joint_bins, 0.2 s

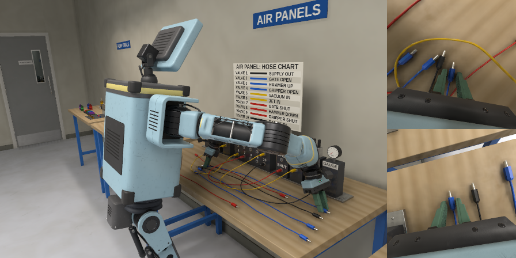R joints 88 55 -107 73 -111 72 -62, 488 -524 865, -1 -38 -93, -100 0 1, 22. L joints 84 23 -101 89 -101 94 12, 404 159 865, -20 32 -93, 84 55 0, 23. Torso joints 508. Base. Camera -471 -1133 1471, 51 82 -24, 84 -54 -5

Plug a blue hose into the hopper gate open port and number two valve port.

128 127 128 127 128 128 128 53 128 128 128 127 128 128 128 52 128 128 128 128
